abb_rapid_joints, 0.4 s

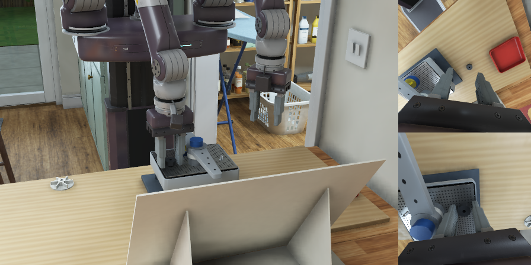R joints -17 48 26 74 0 32 -168, 496 -59 994, -1 0 -100, 9 -100 0, 33. L joints -1 31 29 89 0 31 -43, 472 185 1064, 1 0 -100, 70 72 1, 48. Torso joints 890. Base. Camera 1502 -314 1519, -87 28 -40, 30 95 2
T_ROB_R: MoveAbsJ [-16.6,48.4,25.5,74.1,-0.1,32.4,-168.3], vmax, fine, tool0;
T_ROB_R: g_MoveTo 32.7;
T_ROB_L: MoveAbsJ [-0.7,30.5,29.0,88.6,-0.2,31.3,-43.4], vmax, fine, tool0;
T_ROB_L: g_MoveTo 48.2;
Set_torso [889.7];
Set_base [0.0,0.0,0.0];

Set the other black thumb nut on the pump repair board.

T_ROB_R: MoveAbsJ [-16.5,48.4,25.6,74.0,0.5,32.5,-135.0], vmax, fine, tool0;
Set_base [0.1,0.0,0.0];
